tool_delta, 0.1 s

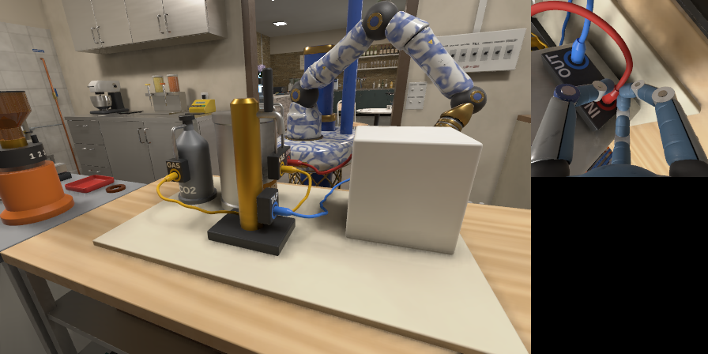R 380 249 628, -61 76 -21, 78 54 -30, 6, tips 0 -16 145, 6 5 141, -3 8 142. Base. Camera 1114, -1 34 94, 100 4 0

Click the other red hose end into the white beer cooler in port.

R506501498500500500531t500483501i522512505m476511504 B500500500
